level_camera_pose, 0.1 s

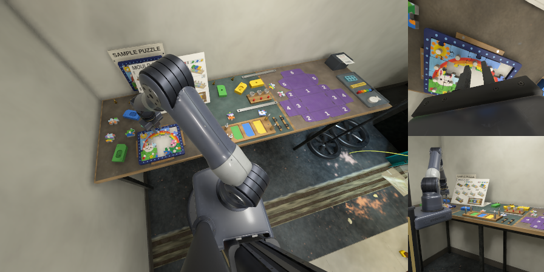R -267 678 399, 1 100 0, 60 -1 80, 26. Base. Camera 732, 0 89 47, 100 0 0
R433669350501600500560499580026 B500500500

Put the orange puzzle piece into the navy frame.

R438666351501600500561499579026
